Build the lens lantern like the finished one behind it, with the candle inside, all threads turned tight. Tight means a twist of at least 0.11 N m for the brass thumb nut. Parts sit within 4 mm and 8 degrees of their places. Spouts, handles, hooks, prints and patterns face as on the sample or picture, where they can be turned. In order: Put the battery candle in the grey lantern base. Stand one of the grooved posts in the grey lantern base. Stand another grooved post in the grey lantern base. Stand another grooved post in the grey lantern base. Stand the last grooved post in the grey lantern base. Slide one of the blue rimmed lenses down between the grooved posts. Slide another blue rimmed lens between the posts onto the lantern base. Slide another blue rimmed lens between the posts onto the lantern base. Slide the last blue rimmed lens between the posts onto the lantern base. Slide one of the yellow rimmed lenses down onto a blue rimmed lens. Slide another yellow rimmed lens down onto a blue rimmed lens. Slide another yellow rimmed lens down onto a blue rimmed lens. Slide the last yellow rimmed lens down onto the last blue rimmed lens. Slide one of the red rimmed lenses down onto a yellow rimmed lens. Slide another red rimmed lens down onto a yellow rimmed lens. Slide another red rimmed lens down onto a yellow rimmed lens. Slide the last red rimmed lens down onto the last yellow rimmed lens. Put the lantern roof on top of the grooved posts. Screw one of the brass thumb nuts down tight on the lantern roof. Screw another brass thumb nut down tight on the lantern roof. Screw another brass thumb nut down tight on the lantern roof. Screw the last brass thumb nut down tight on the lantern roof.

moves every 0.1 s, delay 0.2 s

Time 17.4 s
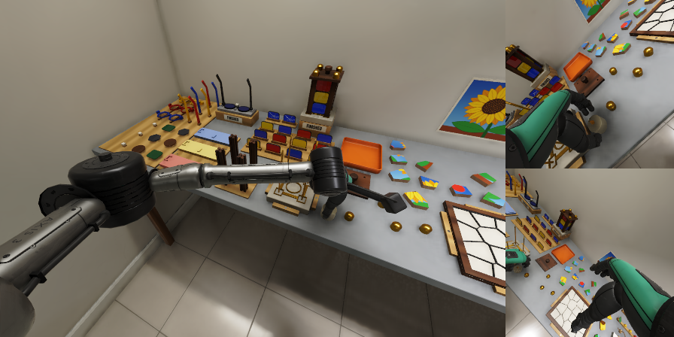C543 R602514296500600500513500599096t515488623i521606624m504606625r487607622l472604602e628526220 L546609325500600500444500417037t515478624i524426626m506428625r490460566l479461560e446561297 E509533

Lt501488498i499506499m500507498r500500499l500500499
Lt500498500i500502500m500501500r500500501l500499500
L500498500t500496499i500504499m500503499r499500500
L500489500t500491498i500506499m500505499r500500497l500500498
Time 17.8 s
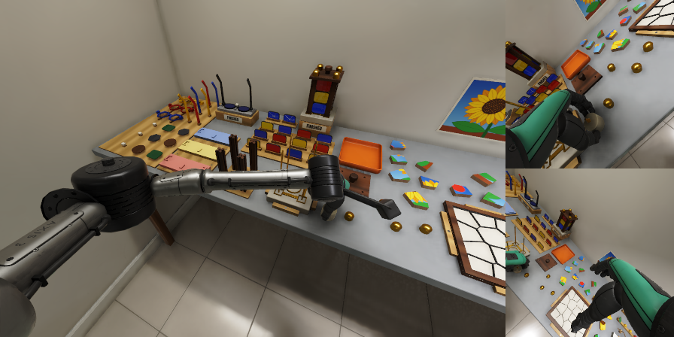C543 R602514296500600500513500599096t515488623i521606624m504606625r487607622l472604602e628526220 L546611325500600500444500417030t516475624i523430625m506431625r490460565l479461559e446562297 E509533

L502481501r500500497l500500497e502489503
L510483507501501500500m500505499r500500497
L520490515501503500500t501493499i499504499m500504499r500500497l501499498
L531497523500505500500t501495499i499503499m500503499l501499498
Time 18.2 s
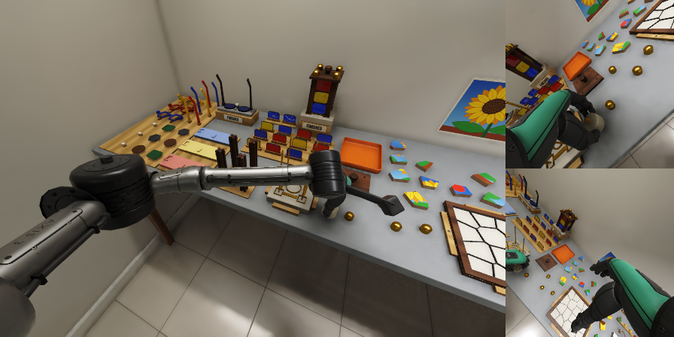C543 R602514296500600500513500599096t515488623i521606624m504606625r487607622l472604602e628526220 L546606325500600500444500417029t515476624i524431625m506431625r490460563l479461557e448559298 E509533

L536500528500506500500t500496499m500502499r500500497l500499498
L530507523500505500500t500497500i500502500r500499498l500500498
L518513514t500497500i500501500m500501500r500499500l500500499
L507516506t500495499i500502500m500502500l500500501
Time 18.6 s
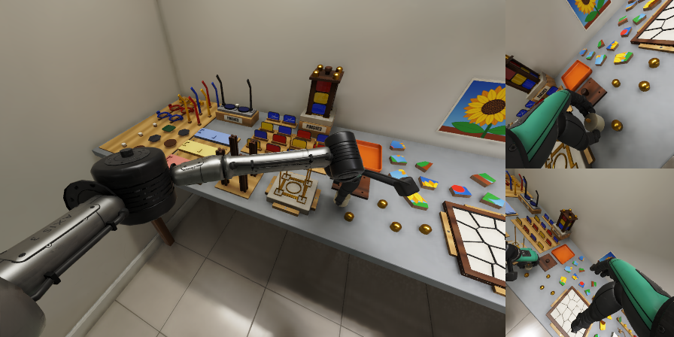C543 R602514296500600500513500599096t515488623i521606624m504606625r487607622l472604602e628526220 L558605335500600500438499421030t515477624i524431625m506432625r490460560l479459554e461557297 E509533

L502514501t500496499i500501500m500501500
L500508500t500497500
Lt500498500r500500501l501501501
Lt500499500r500500502l501501502
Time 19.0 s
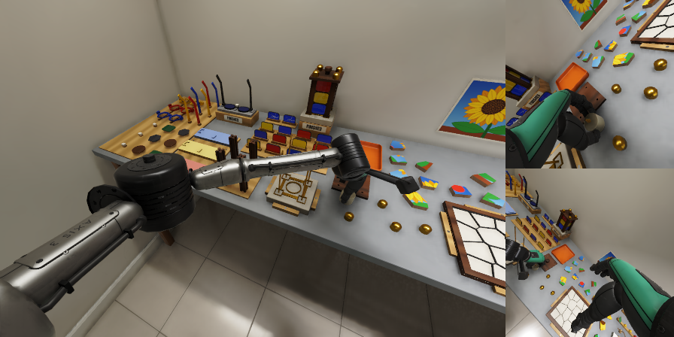C543 R602514296500600500513500599096t515488623i521606624m504606625r487607622l472604602e628526220 L562611337500600500437500422031t515477624i524431626m506431625r490459560l478459555e464560296 E509533

hold
Lm500501500r500500502
Ll500500501
Lr500500502
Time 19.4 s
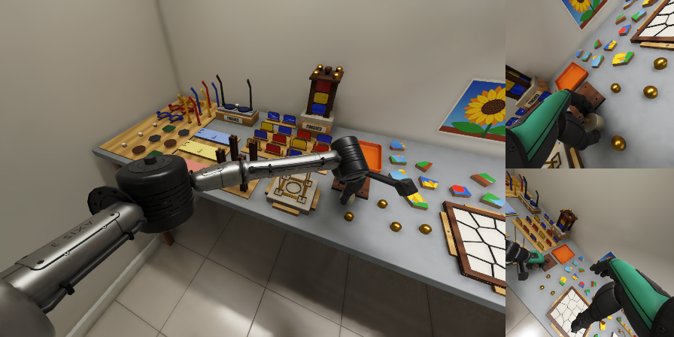C543 R602514296500600500513500599096t515488623i521606624m504606625r487607622l472604602e628526220 L562611337500600500437500422031t515477625i524431626m506431625r490459563l479460557e463560296 E509533

Lt501499500l500500501
Li500501500
Lm500501500
Lt499500500i499500500m500499500r500500499l500500499
Lt499501500i500499500
Lt500502500i500498500m500498500
Lt500503500i500497500m500497500
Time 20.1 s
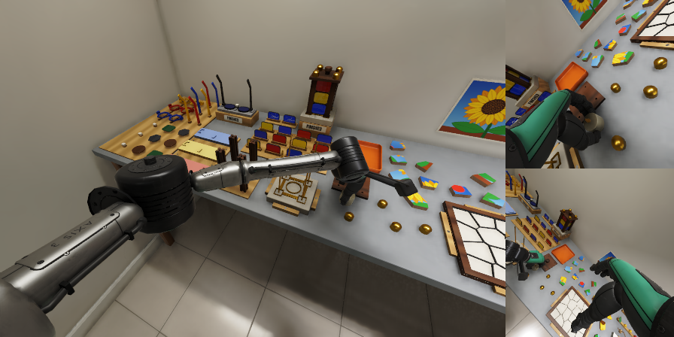C543 R602514296500600500513500599096t515488623i521606624m504606625r487607622l472604602e628526220 L562611337500600500437500422033t515478625i524430626m506430626r490459564l479460557e463560296 E509533

Lt500504500i500495500m500495500r500500501l500500501
Lt500507500i500492500m500491500
Lm500493500r500500502l500500502
hold
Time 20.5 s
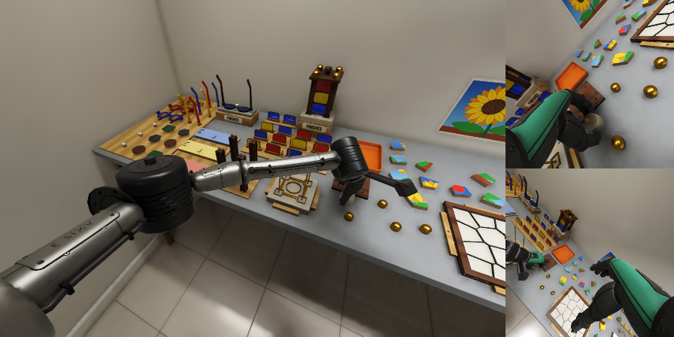C543 R602514296500600500513500599096t515488623i521606624m504606625r487607622l472604602e628526220 L562611337500600500437500422043t515482625i524425626m506425626r490459564l478460558e463560296 E509533

hold
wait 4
L499494500
L499483500
L500471500e498485505
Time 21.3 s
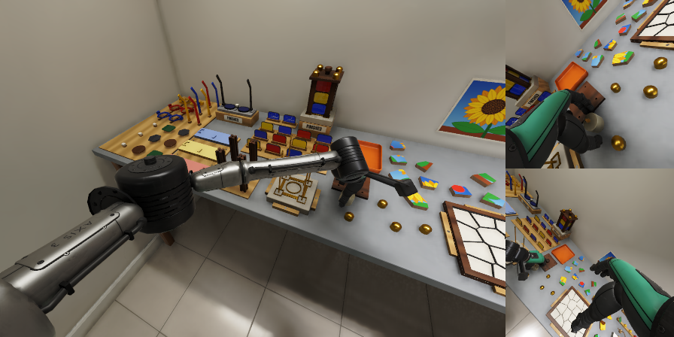C543 R602514296500600500513500599096t515488623i521606624m504606625r487607622l472604602e628526220 L562611337500600500437500422051t515486625i524421626m506420626r490459566l478460559e463560296 E509533

L500461500e499480506
L500461500500499499500
L500470501499497498500
L500473501496491495500
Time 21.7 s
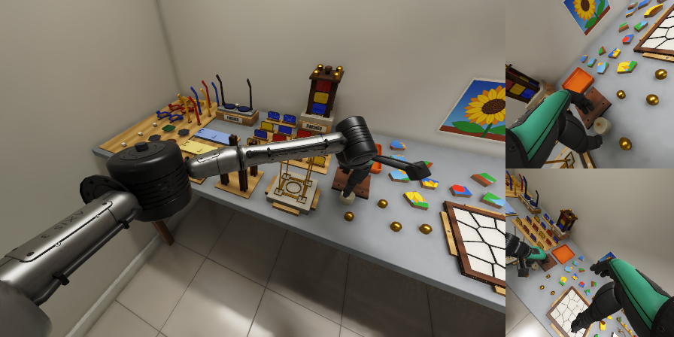C543 R602514296500600500513500599096t515488623i521606624m504606625r487607622l472604602e628526220 L561597337501600500438500422051t515486625i524421626m506420626r490459566l478460559e462553298 E509533

L499466504493482490500
L497454505491473484500
L495444504491466479500e491489504
L494440501492462475500e491489504
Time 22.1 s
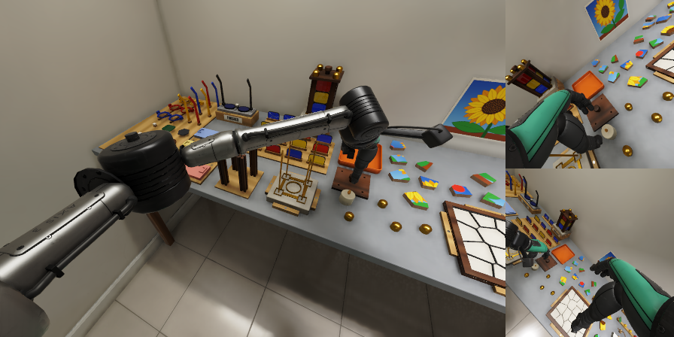C543 R602514296500600500513500599096t515488623i521606624m504606625r487607622l472604602e628526220 L561580338519598493463501407051t515486625i524421626m506420626r490459566l478460559e461550298 E509533

L493441496495461474500e494492503
L494456493499462474500e497500500
L495479492502463475500e501509498
L497509492505463476500e506522495
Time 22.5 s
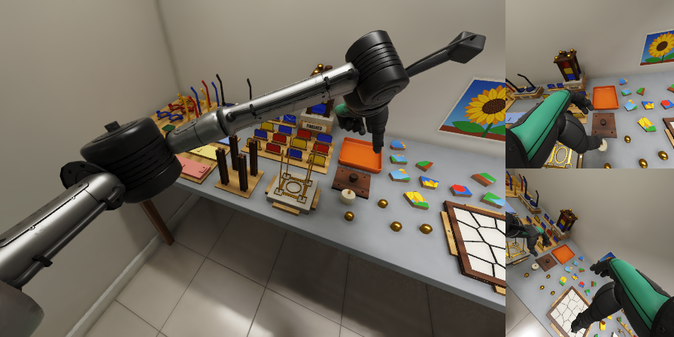C543 R602514296500600500513500599096t515488623i521606624m504606625r487607622l472604602e628526220 L560560337549587506510501401051t515486625i524421626m506420626r490459566l478460559e458547300 E509533

L499538492508463476500e513534490
L501552492509468480500e516537487
L502551493508478487500e514531486
L502548495505488494500e508525489
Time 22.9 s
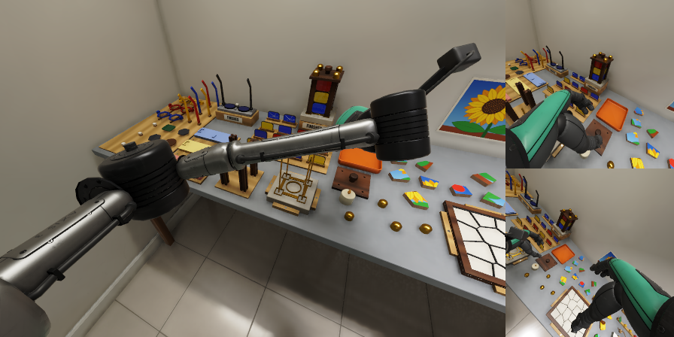C543 R602514296500600500513500599096t515488623i521606624m504606625r487607622l472604602e628526220 L560572336562564546560500420051t515486625i524421626m506420626r490459566l478460559e462559296 E509533

L501546497e502520491
L500547499e498519492
L499545500e497517492
L500542499e498515493
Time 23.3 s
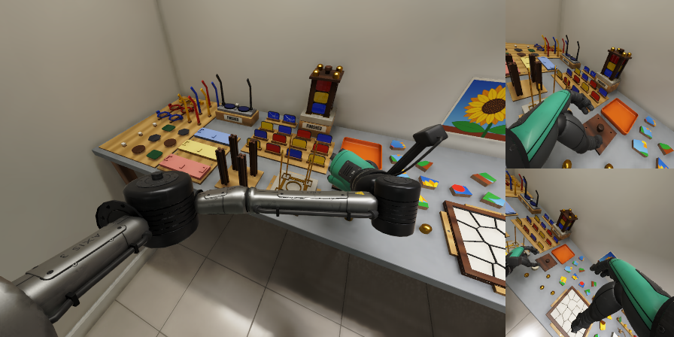C543 R602514296500600500513500599096t515488623i521606624m504606625r487607622l472604602e628526220 L560591336560560553566501425051t515486625i524421626m506420626r490459566l478460559e464568292 E509533

L500535499e499513494
L500524499e500509496
Le499504498
hold
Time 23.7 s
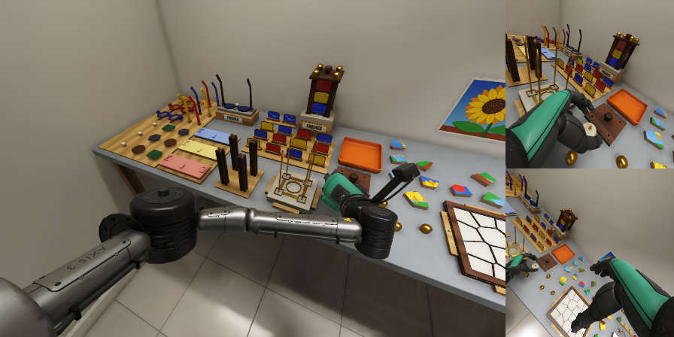C543 R602514296500600500513500599096t515488623i521606624m504606625r487607622l472604602e628526220 L560603336560560553566501425051t515486625i524421626m506420626r490459566l478460559e464573290 E509533

L500500500
hold
L500500500
hold
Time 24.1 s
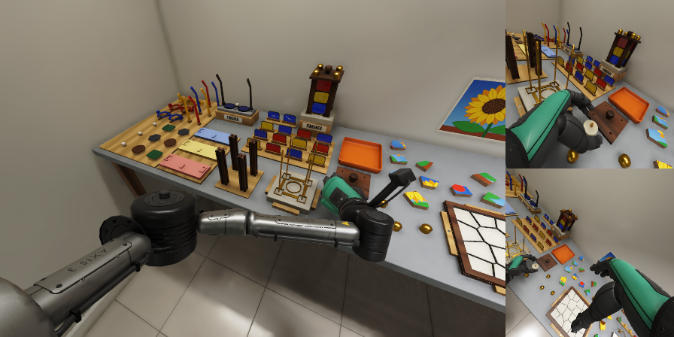C543 R602514296500600500513500599096t515488623i521606624m504606625r487607622l472604602e628526220 L560604336560560553566501425051t515486625i524421626m506420626r490459566l478460559e464573290 E509533

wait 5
L500508501500500499500t500492500i500505500m500506500
L500516502
L500520502t500493500i500506500m500506500
L500517501t500495500i500506500m500506500e500513491
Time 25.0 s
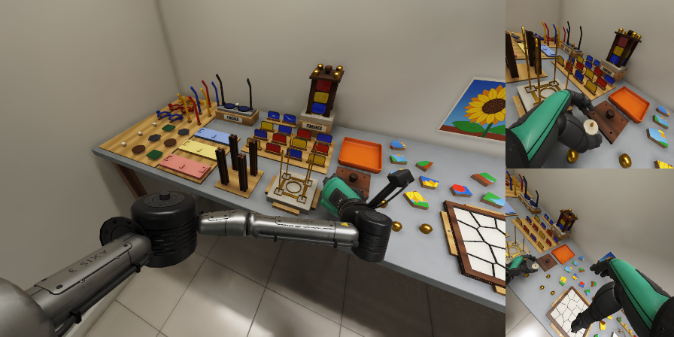C543 R602514296500600500513500599096t515488623i521606624m504606625r487607622l472604602e628526220 L560608336560560553566500425039t515479625i524425626m506426626r490459566l478460559e464574289 E509533

L500511500t500495499i500503499m500503499e500512492
Lt501486497i499507499m500507498r500500498l501500498e499506495
Lt501486497i499507499r500500497
L500498500i499507499m500507498l501500497
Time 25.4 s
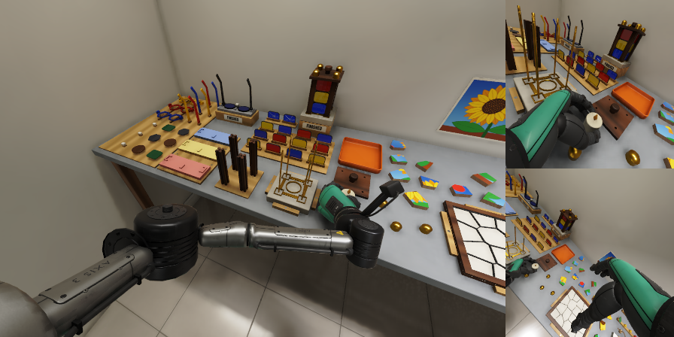C543 R602514296500600500513500599096t515488623i521606624m504606625r487607622l472604602e628526220 L560612337560560553566500425031t515475624i524429625m506429625r490459565l478460559e464578286 E509533

L500490500t501489497r499500497
L500478500t500491498i500505499m500504499r499500497l500500498
L500462500t500494498i500504499m500503499l500500498
L500450500t500495499i500503499r500499497l500500498e500483511
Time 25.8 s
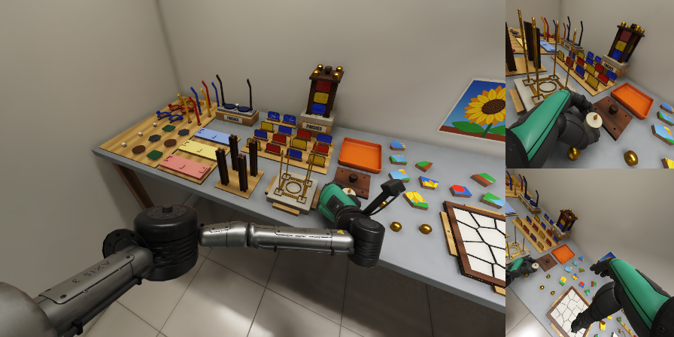C543 R602514296500600500513500599096t515488623i521606624m504606625r487607622l472604602e628526220 L560608337560560553566500425030t515475624i524430626m506430625r490460561l479460556e464577287 E509533

L500442500m500502499l500499498e501478513
L498440501t501493499m500503499e501477513
L493440502500501500500t501491498i499504499r500499498l500499499e496479512
L485443505500503500500t501490498i499505499m499504499l500499499e487480513
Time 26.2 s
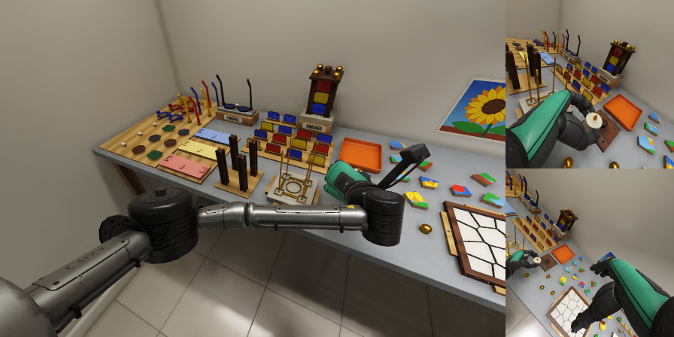C543 R602514296500600500513500599096t515488623i521606624m504606625r487607622l472604602e628526220 L560583337561560552565500424031t515476624i524430625m507430625r490459558l478459553e464570291 E509533

L471454509500507500500r500499498l500499498e467485513
L457467512500511500500m500505499e447492511
L446480515500513500500r500499499e431498505
L442490515500514500500e425500497
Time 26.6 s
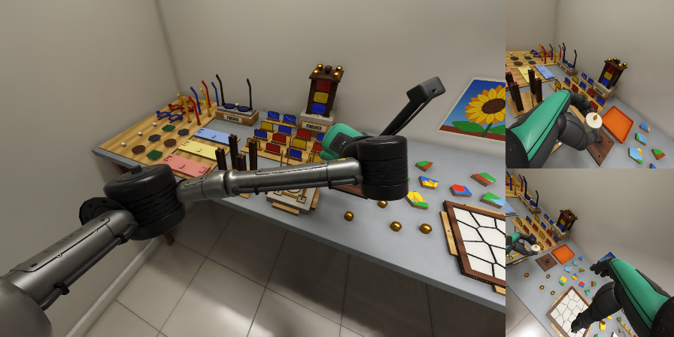C543 R602514296500600500513500599096t515488623i521606624m504606625r487607622l472604602e628526220 L547566340566560545556500417031t515476624i524430625m506430625r490458556l478458551e452564296 E509533

L446495513500513500500m500504499e430499491
L455498510500511500500e441498487
L471505506500508500500t501491498
L485510503
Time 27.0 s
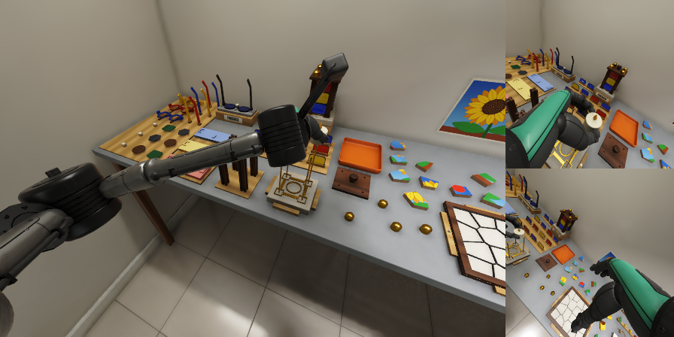C543 R602514296500600500513500599096t515488623i521606624m504606625r487607622l472604602e628526220 L528564343572560534543500410031t515475624i524430625m506430625r490457556l478458551e425563293 E509533

L495510501500502500500
Lt501492499
hold
hold
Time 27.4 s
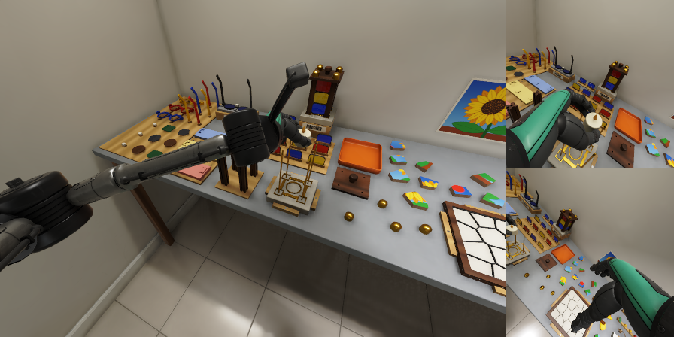C543 R602514296500600500513500599096t515488623i521606624m504606625r487607622l472604602e628526220 L524568344574560531539500408031t515476624i524430625m506430625r490457556l478458551e418564290 E509533

Li500503499m500503499
Lt501493498
Lt501494499i500502500m500502500r500500501l501500501
Ll501501502
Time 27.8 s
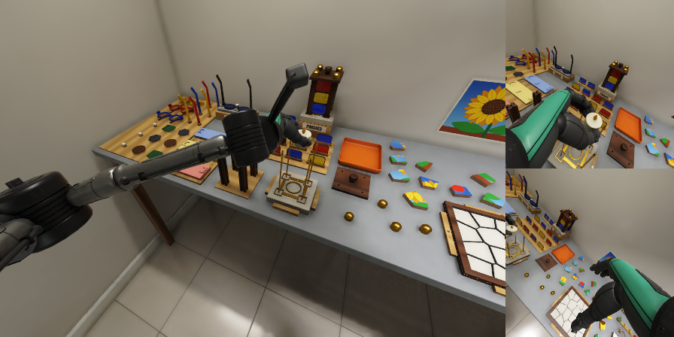C543 R602514296500600500513500599096t515488623i521606624m504606625r487607622l472604602e628526220 L524568344574560531539500408031t515476624i524430625m507430625r490457556l478458551e419564290 E509533

Lt501492499i499504500m499503499
Lr499501506
hold
Lt500493498r499501506
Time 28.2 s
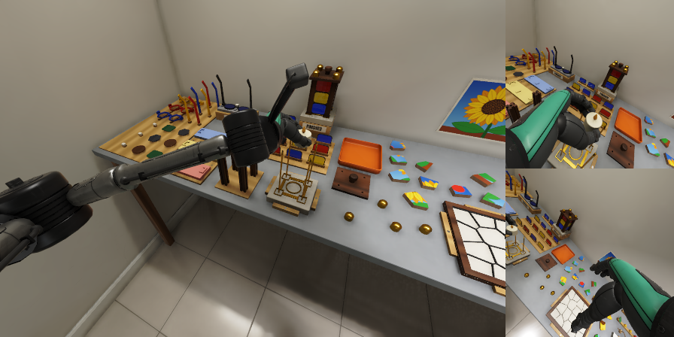C543 R602514296500600500513500599096t515488623i521606624m504606625r487607622l472604602e628526220 L524568344574560531539500408031t515475625i524429626m506430625r490458559l479459553e419564290 E509533

Lr499500506
Lr498500507
Lr499499507
Li500504499r500499507
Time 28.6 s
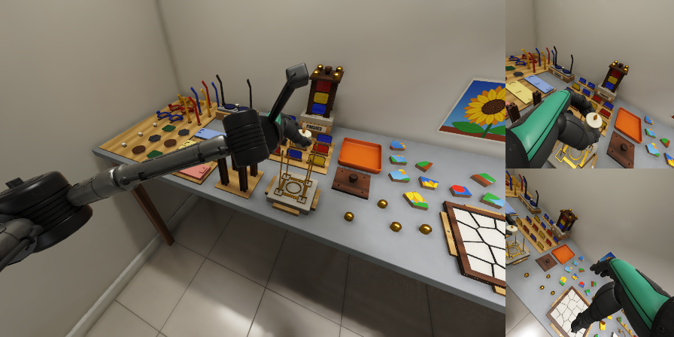C543 R602514296500600500513500599096t515488623i521606624m504606625r487607622l472604602e628526220 L524568344574560531539500408031t515476624i523430626m506430625r489459567l478459553e419564290 E509533

Lr500498507
Lr500498507
Lr500497507
Lr500497507
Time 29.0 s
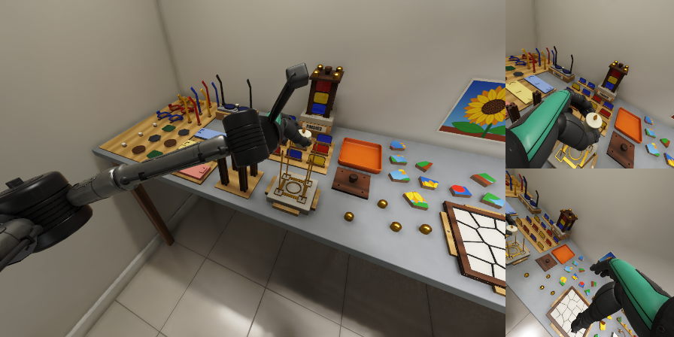C543 R602514296500600500513500599096t515488623i521606624m504606625r487607622l472604602e628526220 L524568344574560531539500408031t515476624i524430625m506430625r488457576l479459553e419564290 E509533

Lr500496507
Lr500496507
Lr500495507
hold
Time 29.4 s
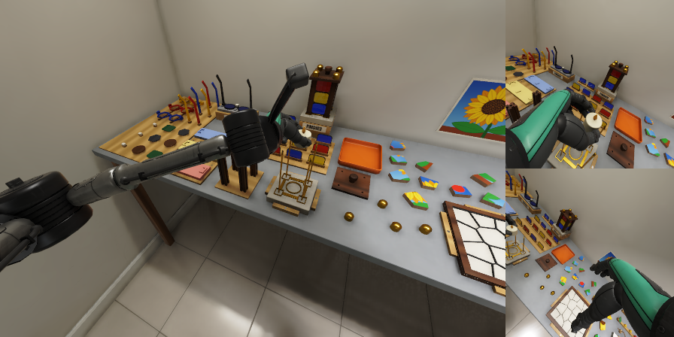C543 R602514296500600500513500599096t515488623i521606624m504606625r487607622l472604602e628526220 L524568344574560531539500408031t515476624i524430625m506430625r488453585l479459553e419564290 E509533

hold
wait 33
Lr501506501
Lr500496505
Lr500493506
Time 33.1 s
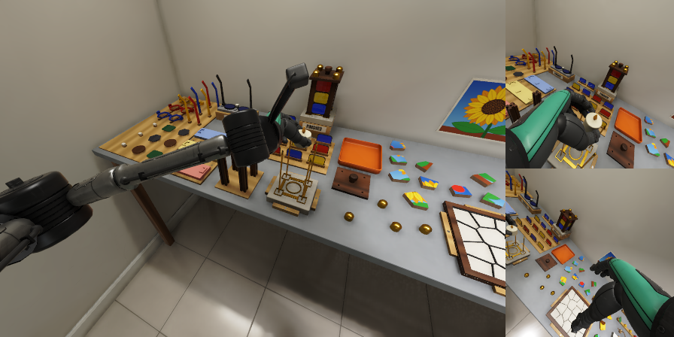C543 R602514296500600500513500599096t515488623i521606624m504606625r487607622l472604602e628526220 L524568344574560531539500408031t515476624i524430625m506430625r488449590l479459553e419564290 E509533

Lr500493506
Lr500492506
Lr500492506
Lr499491505
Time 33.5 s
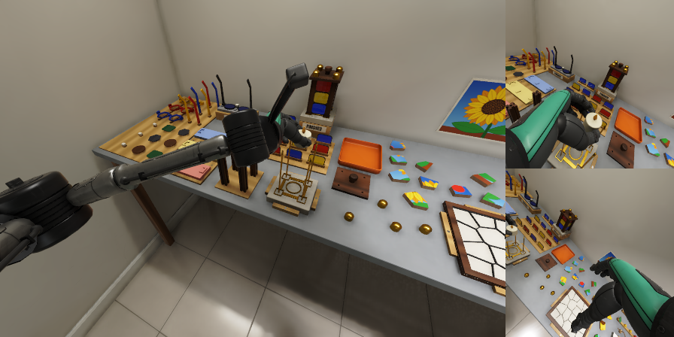C543 R602514296500600500513500599096t515488623i521606624m504606625r487607622l472604602e628526220 L524568344574560531539500408031t515476624i524430625m506430625r488444597l479459553e419564290 E509533

Lr499491505
Lr499491504
Lr500490504
Lr500490503
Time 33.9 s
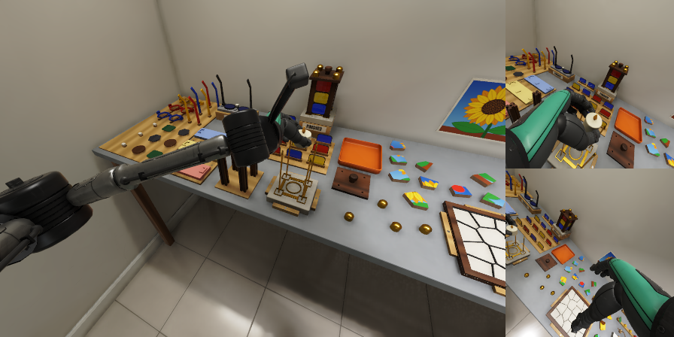C543 R602514296500600500513500599096t515488623i521606624m504606625r487607622l472604602e628526220 L524568344574560531539500408031t515476624i524430625m506430625r487433605l479459553e419564290 E509533

Lr500489503
hold
Lr500505503
Lr501504503
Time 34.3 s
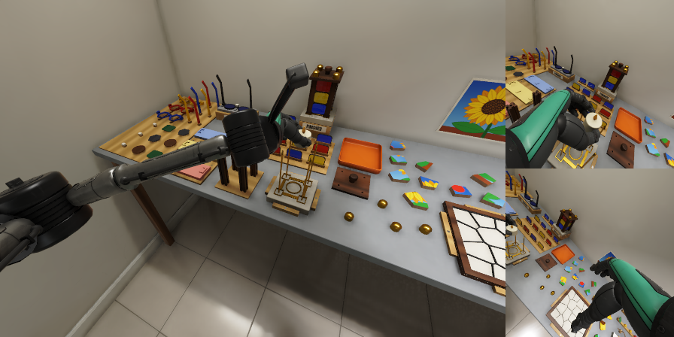C543 R602514296500600500513500599096t515488623i521606624m504606625r487607622l472604602e628526220 L524568344574560531539500408031t515476624i524430625m506430625r487418609l479459553e419564290 E509533

Lr500496502
Lr500488501
Lr499488501
Lr499488500
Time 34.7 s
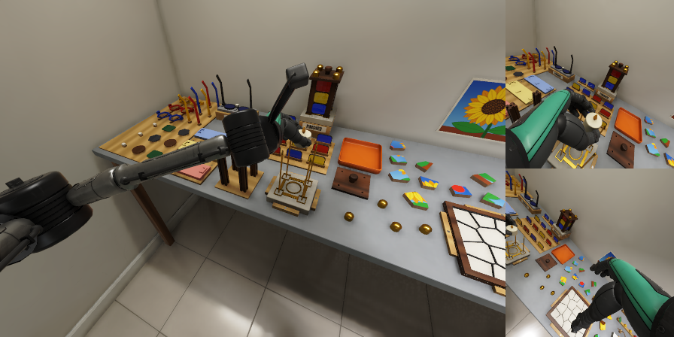C543 R602514296500600500513500599096t515488623i521606624m504606625r487607622l472604602e628526220 L524568344574560531539500408031t515476624i524430625m506430625r488416612l479459553e419564290 E509533

Lr498488499
Lr499488499
Lr499488498
Lr499488497
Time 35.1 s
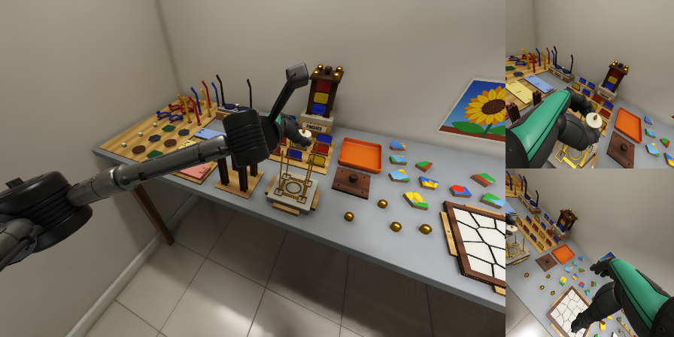C543 R602514296500600500513500599096t515488623i521606624m504606625r487607622l472604602e628526220 L524568344574560531539500408031t515476624i524430625m506430625r486400612l479459553e419564290 E509533

Lr499490498
hold
hold
L499509499501499500500
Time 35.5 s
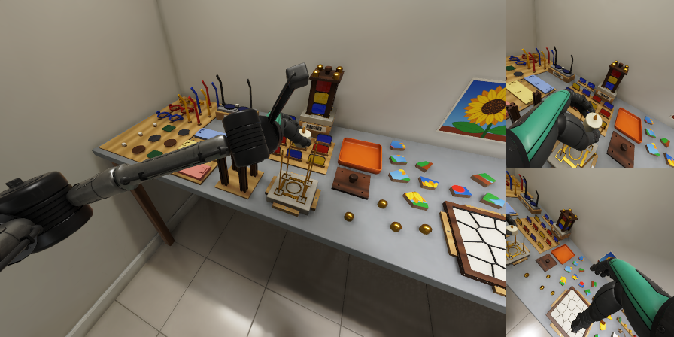C543 R602514296500600500513500599096t515488623i521606624m504606625r487607622l472604602e628526220 L524568344574560531539500408031t515476624i524430625m506430625r485387610l479459553e419564290 E509533

L498520498501498500500
L498532497
L499538498e496513492
L500541499e497513492
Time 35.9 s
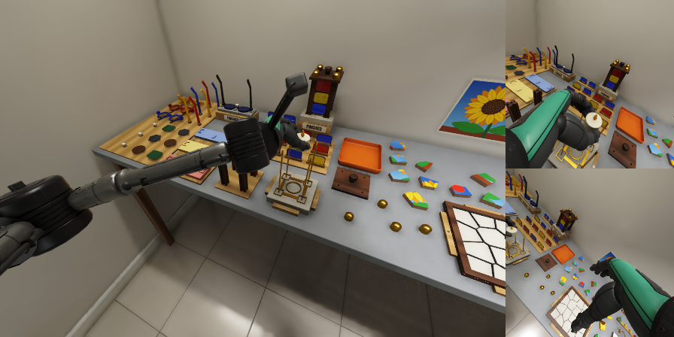C543 R602514296500600500513500599096t515488623i521606624m504606625r487607622l472604602e628526220 L524575344573560533540501408031t515476624i524430625m506430625r485387610l479459553e418568288 E509533

L500541500e498514492
L500541499e499515490
L499540499e500514490
L499534499e500512492
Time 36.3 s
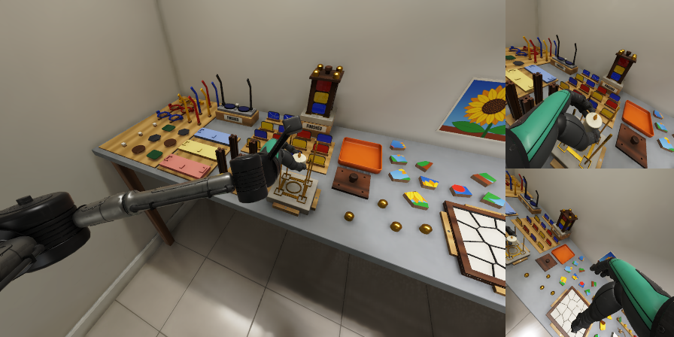C543 R602514296500600500513500599096t515488623i521606624m504606625r487607622l472604602e628526220 L524591344573560533541501409031t515476624i524430625m506430625r485387610l479459553e417573285 E509533

L500528499
L500516500
hold
hold
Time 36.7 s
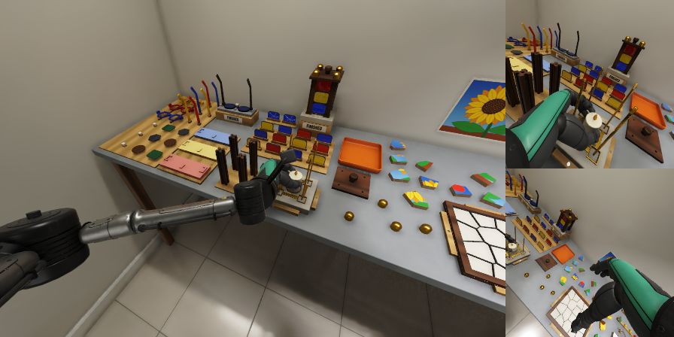C543 R602514296500600500513500599096t515488623i521606624m504606625r487607622l472604602e628526220 L524602344573560533541501409031t515476624i524430625m506430625r485387610l479459553e417578282 E509533

L500499499500500501500
hold
hold
L500500500
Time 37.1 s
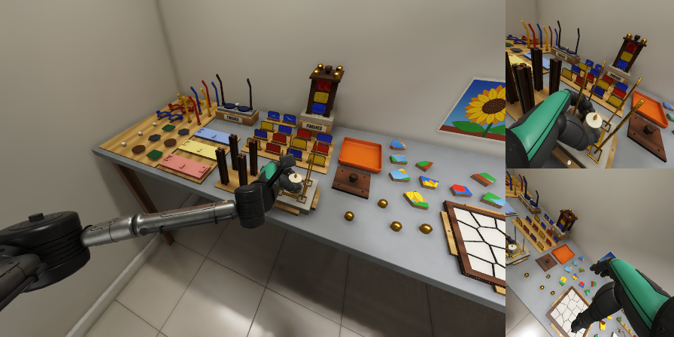C543 R602514296500600500513500599096t515488623i521606624m504606625r487607622l472604602e628526220 L524603344573560533541501409031t515476624i524430625m506430625r485387610l479459553e417577282 E509533

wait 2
L500503501
L500506503500500499500
L500508502
L500507501
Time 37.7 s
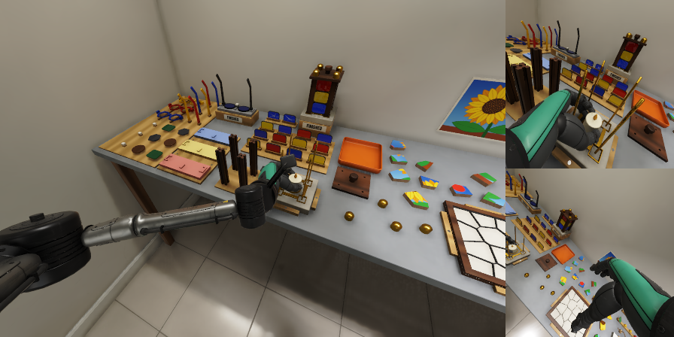C543 R602514296500600500513500599096t515488623i521606624m504606625r487607622l472604602e628526220 L524604344573560533541501409031t515476624i524430625m506430625r485387610l479459553e417578282 E509533

hold
hold
hold
hold
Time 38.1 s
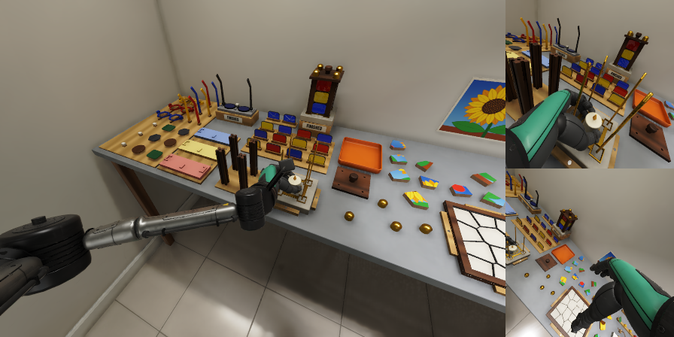C543 R602514296500600500513500599096t515488623i521606624m504606625r487607622l472604602e628526220 L524606345573559533541501409031t515476624i524430625m506430625r485387610l479459553e418579281 E509533

hold
Lt498505500i500495500m500495500r500495500
Lt498508500i501492500m500492500
Lt498511500i501491500m501492500r500495500
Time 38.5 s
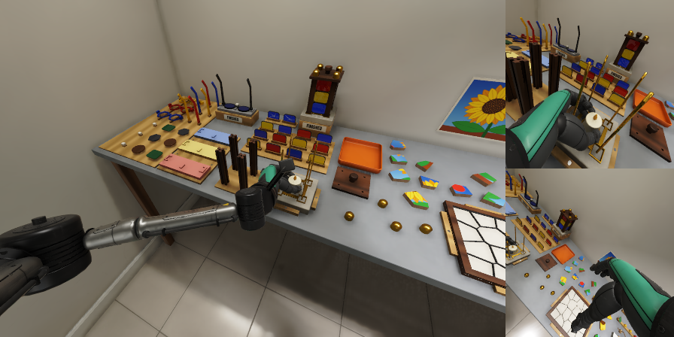C543 R602514296500600500513500599096t515488623i521606624m504606625r487607622l472604602e628526220 L524606344573560533541501409035t515478624i524428625m506428625r485384610l479459553e418579281 E509533

Lt499505500i499497500m500497500r500495499
Lt499500500i498502500m499502500r499495499
Lt500497500i497503500r499495499
Li498502500m498503500r500496499
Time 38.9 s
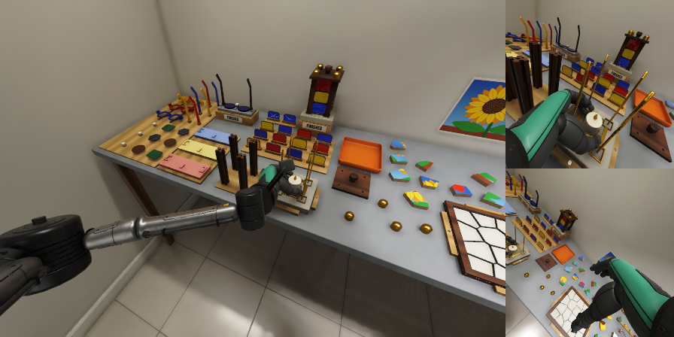C543 R602514296500600500513500599096t515488623i521606624m504606625r487607622l472604602e628526220 L524606344573560533541501409047t513484624i523423625m506423625r484378609l479459553e418579281 E509533

Lr500496499
Lr500496499
Lr500496499
Lr500496499
Lr500496498
Lr499496498
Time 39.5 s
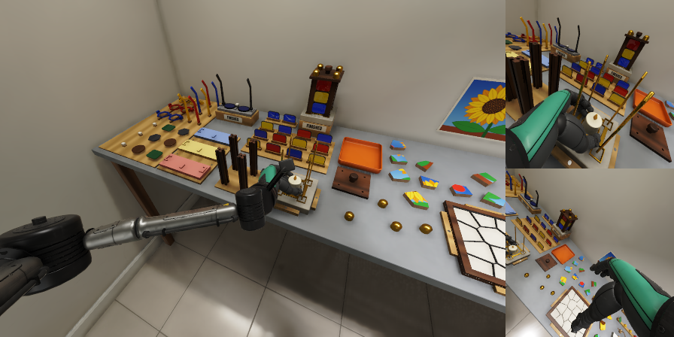C543 R602514296500600500513500599096t515488623i521606624m504606625r487607622l472604602e628526220 L524606344573560533541501409042t513482624i521425625m504426625r484368606l479459553e418579281 E509533

L500495500r499496498
L500487500r499496498
L500478500500499500500r500496498e499491506
L500471500r500496497e499488508
L500463501r500496497e499486509
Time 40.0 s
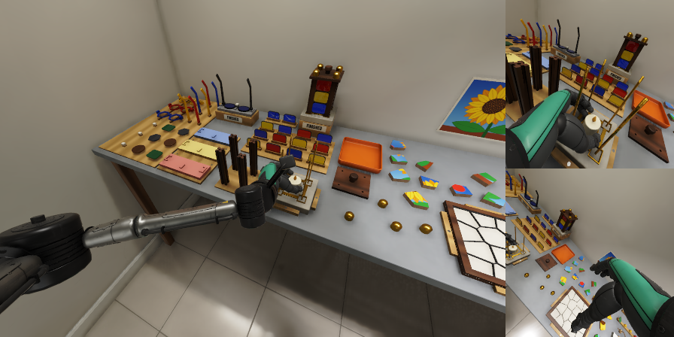C543 R602514296500600500513500599096t515488623i521606624m504606625r487607622l472604602e628526220 L524601344573560533541501409042t513482624i521425625m504426625r483363604l479459553e417577282 E509533

L499456501r500496497e500484510
L499451501r500497497e501482511
L500449500r500497497e503481512
L501453500e504483511
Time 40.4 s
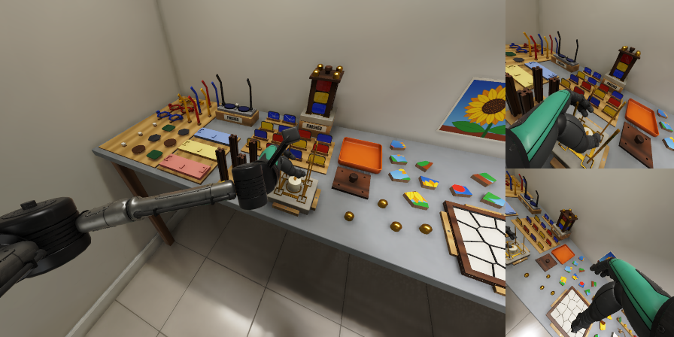C543 R602514296500600500513500599096t515488623i521606624m504606625r487607622l472604602e628526220 L524585345573560534541501409042t513482624i521425625m504426625r483358600l479459553e417571286 E509533

L500462500e504485509
L500475500
L500488500
hold
